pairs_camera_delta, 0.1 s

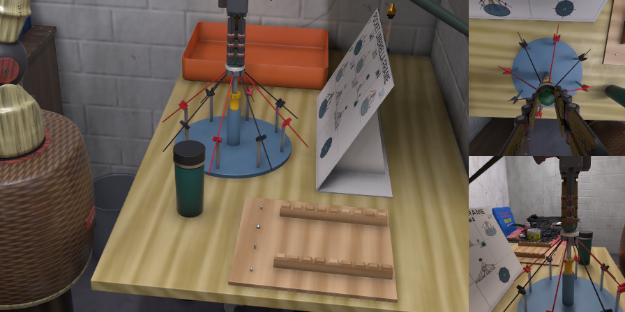R 4 -262 1768, -3 85 52, -4 52 -85, 29. Camera 1831, 2 -85 -52

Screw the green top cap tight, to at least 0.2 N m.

position x=+0 y=+0 z=-1 rotation rx=+0.4 ry=-2.1 rz=-1.5 grip=-9
